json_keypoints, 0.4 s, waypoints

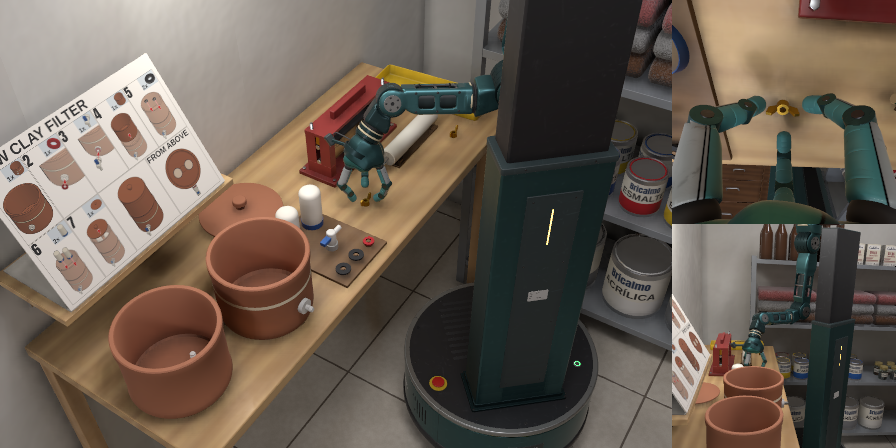R 86 350 818, 1 1 -100, 36 -93 -1, 47, tips 0 -31 152, 28 16 152, -27 16 152. Base. Camera -1302 530 2021, 73 -6 -68, -13 -99 -6
{"arm": {"points": [85.3, 348.4, 938.4, 74.0, 381.0, 818.7, 97.8, 318.8, 818.0], "thumb": [0.0, -31.4, 152.5], "index": [27.6, 15.9, 152.5], "middle": [-27.4, 15.8, 152.2]}, "base": [0.0, 0.0, 0.000]}

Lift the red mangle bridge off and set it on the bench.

{"arm": {"points": [163.4, 296.3, 1049.0, 175.5, 374.0, 952.4, 199.0, 315.2, 931.1], "thumb": [0.0, -30.9, 152.2], "index": [28.1, 15.4, 152.5], "middle": [-28.0, 15.4, 152.0]}}
